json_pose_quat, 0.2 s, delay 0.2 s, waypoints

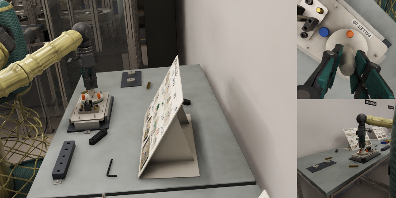R 412 -530 123, 0 0 -100, -1 100 0, 24. Base. Camera 149 -1936 672, 32 85 -42, 92 -39 -8
{"arm": {"position": [0.412, -0.530, 0.123], "rotation": [0.000, -0.005, 1.000, 0.001], "gripper": 0.024}, "base": [0.000, 0.000, 0.000]}

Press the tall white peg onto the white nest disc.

{"arm": {"position": [0.412, -0.530, 0.113], "rotation": [0.005, -0.005, 1.000, 0.001], "gripper": 0.000}, "base": [0.000, 0.000, 0.001]}
